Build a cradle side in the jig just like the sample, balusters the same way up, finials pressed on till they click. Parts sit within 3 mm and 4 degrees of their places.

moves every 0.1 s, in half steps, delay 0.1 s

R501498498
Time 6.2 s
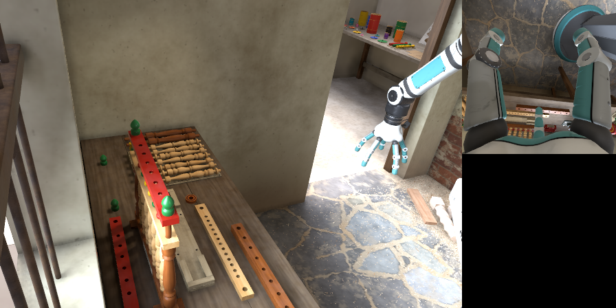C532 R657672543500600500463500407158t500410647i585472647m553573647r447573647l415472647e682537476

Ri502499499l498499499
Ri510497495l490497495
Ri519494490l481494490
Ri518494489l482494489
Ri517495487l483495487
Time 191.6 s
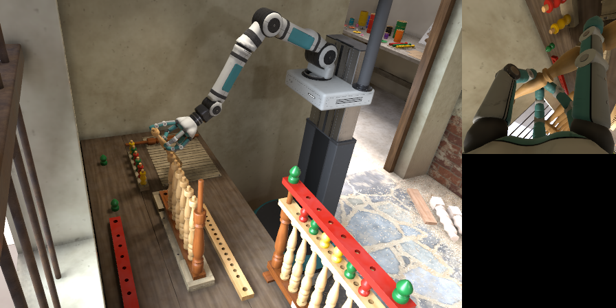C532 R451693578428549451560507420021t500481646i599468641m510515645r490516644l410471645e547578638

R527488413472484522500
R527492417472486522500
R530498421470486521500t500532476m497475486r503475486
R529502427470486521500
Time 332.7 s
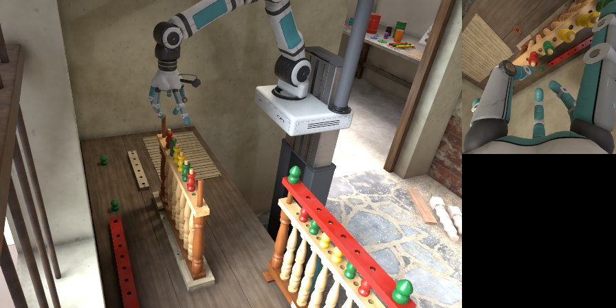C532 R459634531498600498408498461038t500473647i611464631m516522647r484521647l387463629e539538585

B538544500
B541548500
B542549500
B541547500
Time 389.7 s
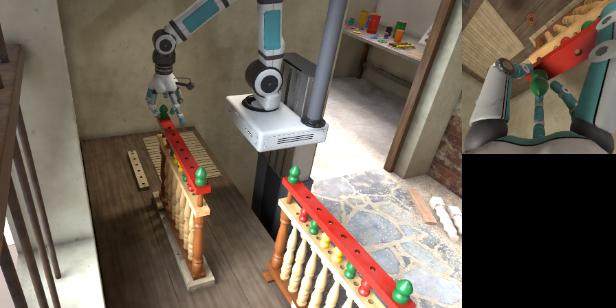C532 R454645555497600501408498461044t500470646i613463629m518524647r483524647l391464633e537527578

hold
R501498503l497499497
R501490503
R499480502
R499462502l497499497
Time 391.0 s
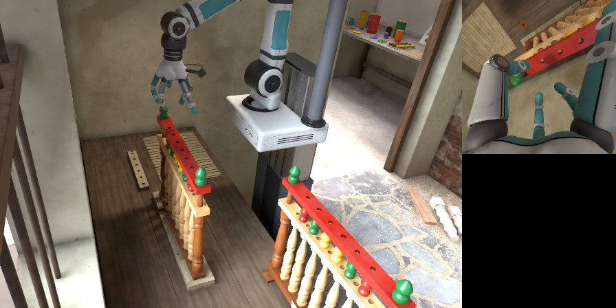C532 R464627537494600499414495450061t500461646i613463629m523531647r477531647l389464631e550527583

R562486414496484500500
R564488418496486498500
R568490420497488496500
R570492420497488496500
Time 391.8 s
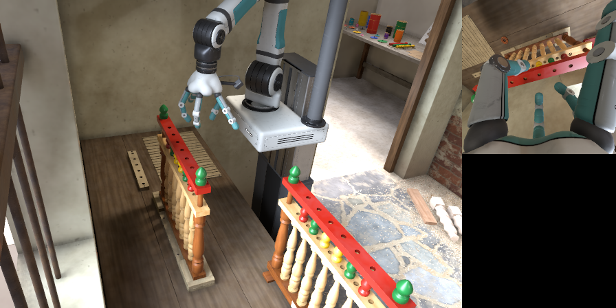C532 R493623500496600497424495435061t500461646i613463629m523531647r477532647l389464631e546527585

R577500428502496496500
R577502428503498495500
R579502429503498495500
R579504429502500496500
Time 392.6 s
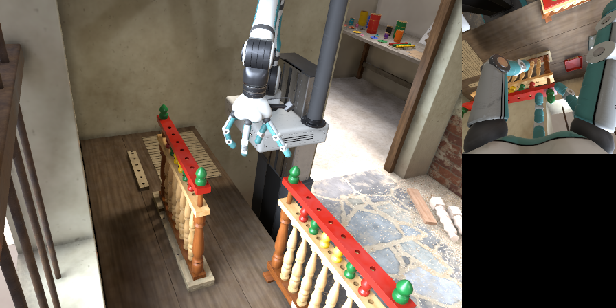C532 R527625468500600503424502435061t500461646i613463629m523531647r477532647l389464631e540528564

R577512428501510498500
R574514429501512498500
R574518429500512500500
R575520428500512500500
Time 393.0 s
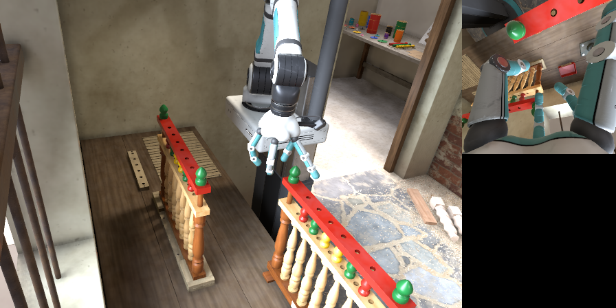C532 R543628452500600505419503441061t500461646i613463629m523531647r477532647l389464631e543533549

R573522427500514500500
R571524428498514499500
R570526429496514500500
R568526429496514500500
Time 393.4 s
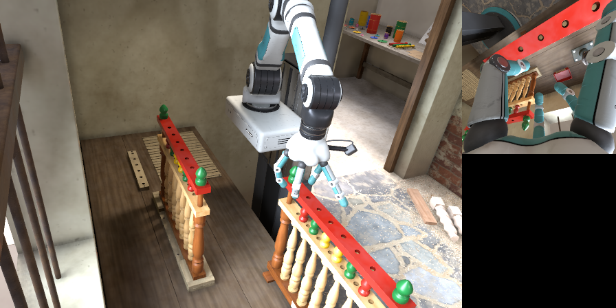C532 R559633436500600505414502450061t500461646i613463629m523531647r477532647l389464631e548541532

R566528428496514500500
R558528435494512499500
R548524448494510499500
R533514465495508497500
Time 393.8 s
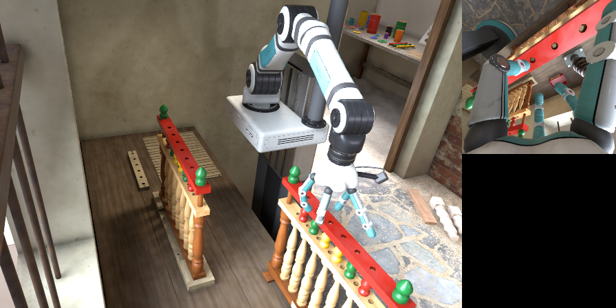C532 R572640420500600502409501458061t500461646i613463629m523531647r477532647l389464631e554552518

R519508480
R506502492
hold
R499498502
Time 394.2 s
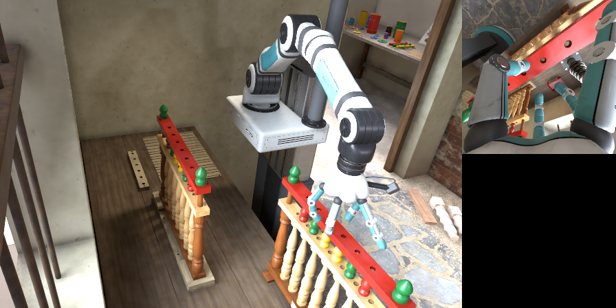C532 R576642416501600501408501461061t500461646i613463629m523531647r477532647l389464631e556558514

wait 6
R498498504
hold
hold
R504506506499502502500
R508516511
R513528515
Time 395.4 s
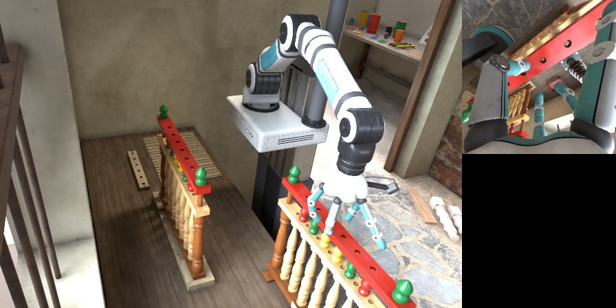C532 R576642416500600500408500461061t500461646i613463629m523531647r477532647l389464631e556557514

R513536515498502499500
R508542511
R502542505
R499542502
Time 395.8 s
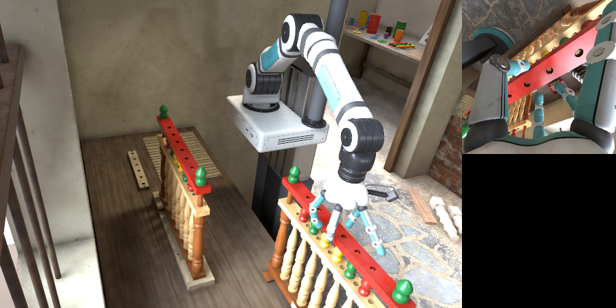C532 R579650418500600500407500462061t500461646i613463629m523531647r477532647l389464631e557557514

R499538502
R498532504
R498526504i501500499
R496520503i501500499
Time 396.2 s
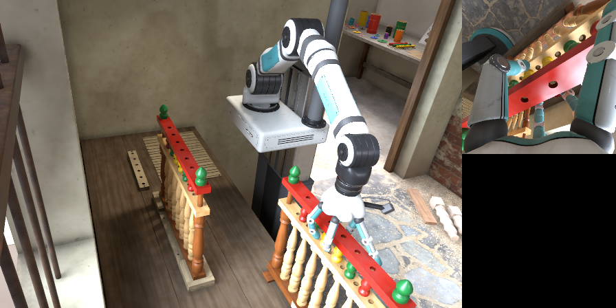C532 R579658418500600500407500462061t500461646i613463629m523531647r477532647l389463630e558560512

R497512501l498501498
R497504501500500500500i500501500
Ri499501501
Ri499501501
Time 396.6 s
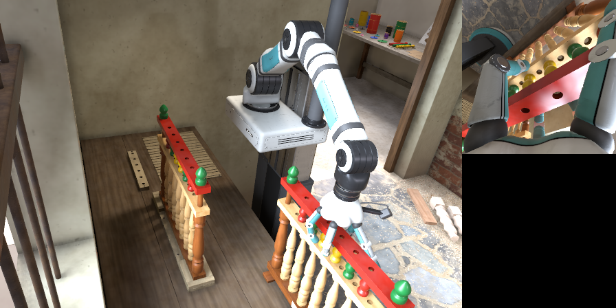C532 R579661418500600500407500462061t500461646i614463628m523531647r477532647l389463631e558561511

Rt500501500m499498500r501498500
Rt500505500m497496500r503495500l497500497
Rt500508500m495493500r505493500
Rt500510500m494491500r506491500l497499497
Rt500511500m493491500r507491500
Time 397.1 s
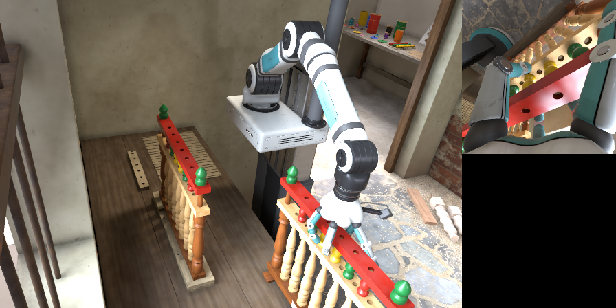C532 R579661418500600500407500462049t500468646i613463629m519527647r481526647l390464632e558561511

Rt500511500m493491500r507490500
Rt500511500m493490499r507490499
Rt500511500m493490499r507490499
Rt500505500m497495500r504495500
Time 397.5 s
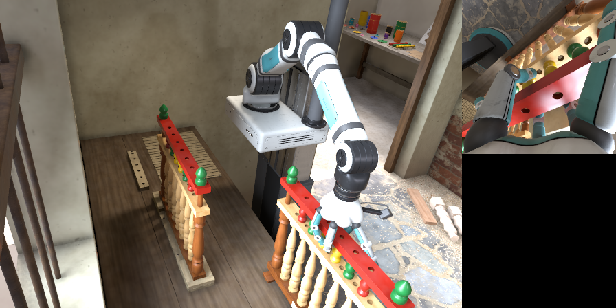C532 R579661418500600500407500462022t500482647i613463629m511516647r489515647l390463631e558561511

Rt500505500m497496500r503496500
Rt500503498i499500501m498498498r502497498l498500498
Rt500508495i496502504m495494495r505493495l500501500
Rt500512492i494502505m493491493r507490492l503502503
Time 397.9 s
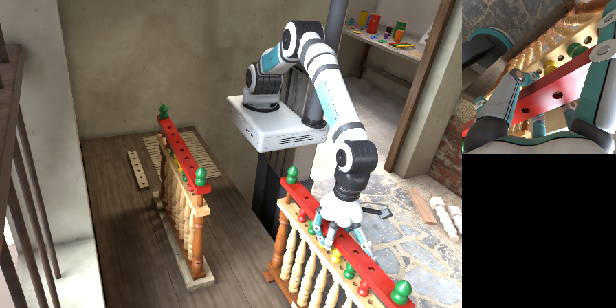C532 R579661418500600500407500462009t500488646i613463629m508511646r492511646l390463632e558561511

Rl505503505
Rt500511492i494503505m492489492r508488491l506503505
Rt500512492i494503505m491488491r509487490l506503505
Ri494503505m490488491r510487490l505503504
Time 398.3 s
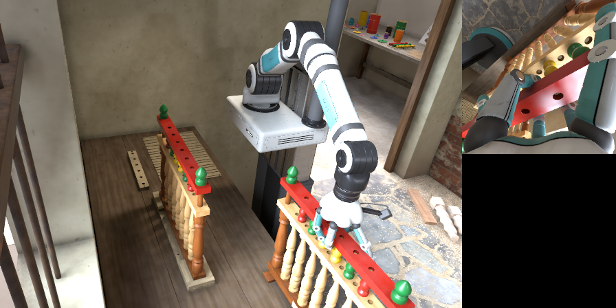C532 R579662418500600500407500462001t500494641i607464633m506507643r494508643l395464636e558561511

Rt500512492i494503505m490488490r511487490l506503504
Ri494504504m489488490
Ri494504504l506504504
R498494504t500511493i494504504l506504504
hold
Ri496503503m489489491r511488490l506504504
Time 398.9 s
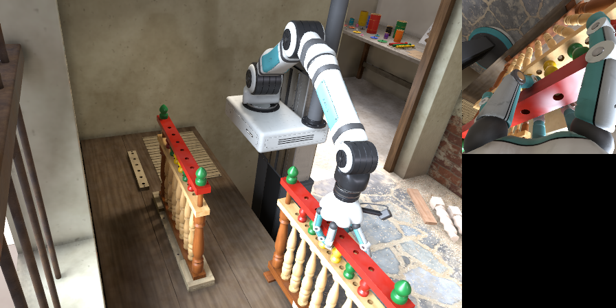C532 R579662418499600500407499462000t500495641i600466638m506507643r494508643l403466641e558561512

hold
Rt500509494i496503503l506504504
R499492502m489490491r510489491
R499490502
R499484502t500508495i496504503
R499476502
R499464502
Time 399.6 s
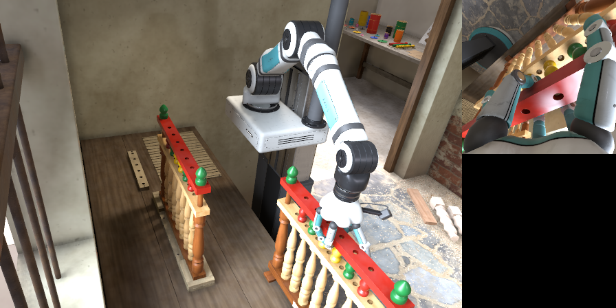C532 R579662418499600500407500462001t500495641i597466640m506508643r494508644l407467643e558561512

R501454503t500511493i496503503m492490493r508488492
R498446499499498497500t500510493m493490493
R495434493501496498500
R484438479500488500500t500509494i496504503r508489492
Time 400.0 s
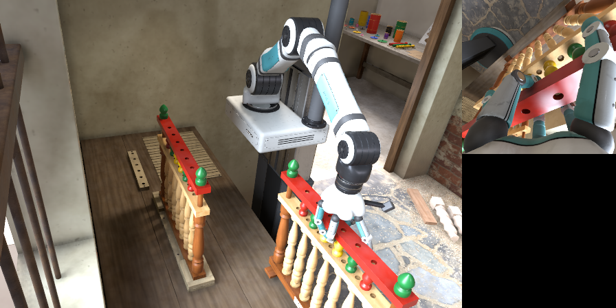C532 R578654417500600500408500461001t500495642i596466641m506508644r494509644l407467643e558559513

R472452462500478500500m493490493
R460466454500472500500
R454470458498470499500t500508494i496504503r507489492
R453470468498468499500
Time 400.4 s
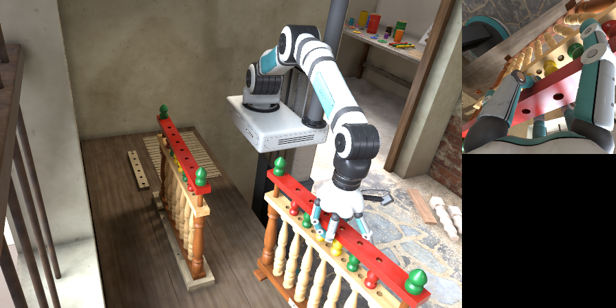C532 R572647409500600501415500447001t500495641i594467642m506509644r494509644l408467643e555563509

R454470480498466499500t500508495i496504503m493490493
R452472488500466500500i496504503
R453474495500468500500
R451474501500468500500t500509494
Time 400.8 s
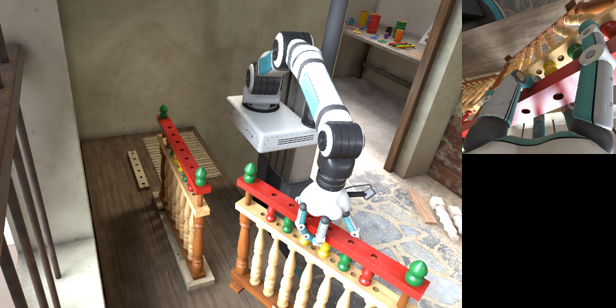C532 R561644404500600500431500427002t500495642i593467643m506509644r494509644l408467643e551567506

R449474504500468500500
R446476510500468500500
R446476516500468500500
R441476520500468500500
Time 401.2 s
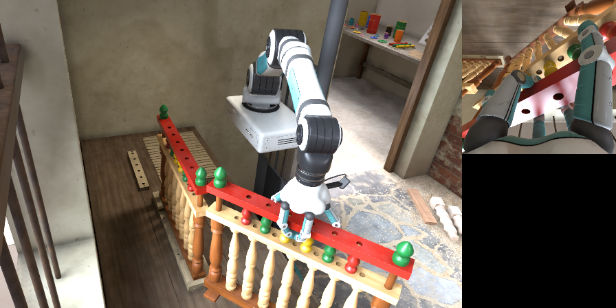C532 R550642404500600500451500413002t500495642i592468643m506509644r494509644l408467643e546566506

R437476525500468500500
R427478531500468500500
R420478537500470500500
R417476542500474500500
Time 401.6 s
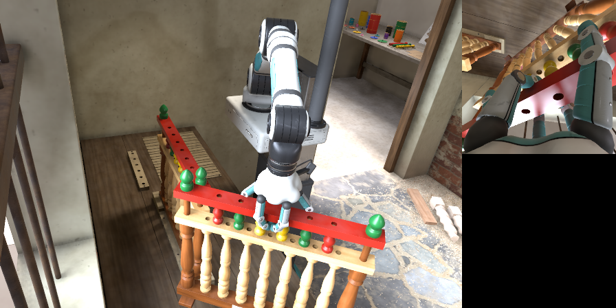C532 R535640409501600500473500404002t500495642i592468643m506509644r494509644l408467643e540560510

R416476544499482502500
R416476544499490502500
R415476543500498500500
R415476541500508500500
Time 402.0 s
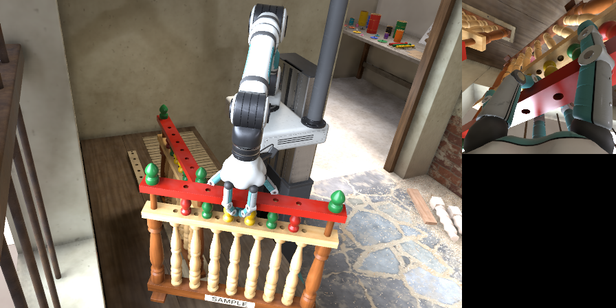C532 R516638418500600499485499401002t500495642i592467644m506509644r494509644l408467643e534553517

R415476541500516500500
R418474540502524501500
R423474536501530503500
R431476533499534502500
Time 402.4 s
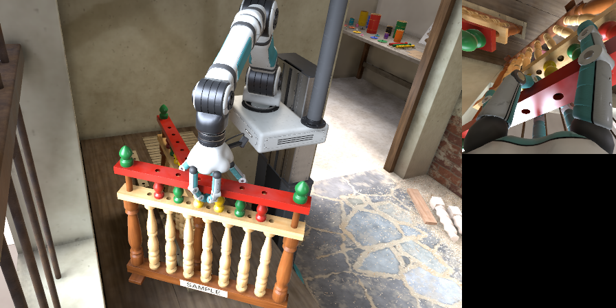C532 R498635426500600499472499404002t500495642i592467644m506509644r494509644l408467643e527550522

R440476531500534500500
R447478527500532500500
R452480526500532500500
R453482528500532500500
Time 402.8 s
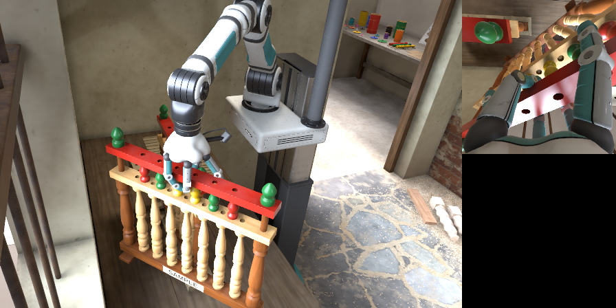C532 R485633431500600499449499414002t500495642i591467644m506509644r494509644l408467643e522548526

R455482529499532502500
R458484531499534502500
R459486534500534500500
R460490536500532500500
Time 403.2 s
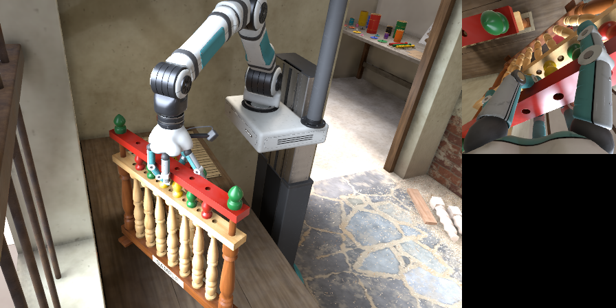C532 R475633437499600499429498429002t500495642i591468644m506509644r494509644l408467643e519547528

R458494542500532500500
R458498551499532502500
R458504560499532502500
R461512570500528500500
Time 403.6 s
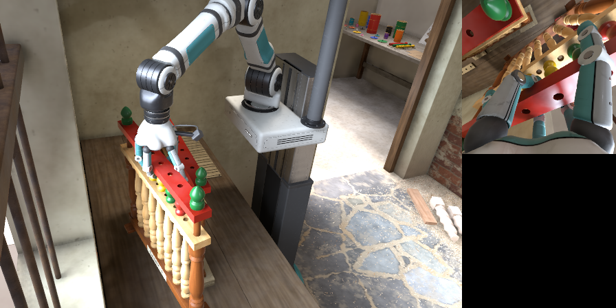C532 R465635446498600498414497448002t500495642i591468644m506509644r494509644l408467643e516545533

R464522578502522501500
R471528584502516501500
R477530584500510500500
R483530576
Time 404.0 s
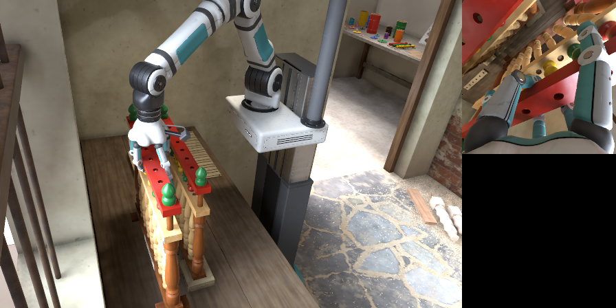C532 R458643463498600499407498462002t500495642i591468644m506509644r494509644l408467643e515542540

R487530563
R494528544500498500500
R498522523
R502514510
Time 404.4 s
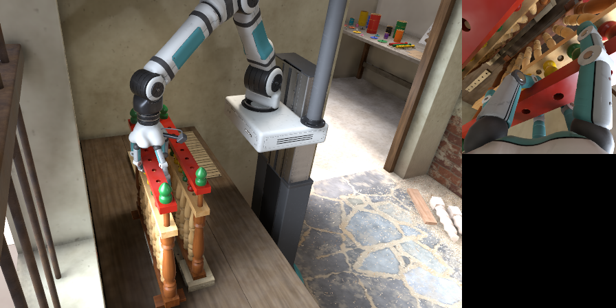C532 R455652474498600499407498463002t500495642i591468644m506509644r494509644l408467644e514540544

R503504504
R503496504
hold
hold
